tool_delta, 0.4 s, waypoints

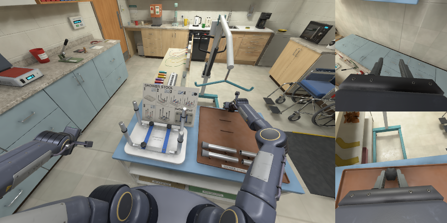R 487 647 682, 14 76 64, 98 0 -21, 31. L -457 507 304, -37 77 52, -23 47 -85, 45. Base. Camera 728, 0 71 70, 100 0 0

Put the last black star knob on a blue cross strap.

R488411373505500494469 L500500500 B500500500
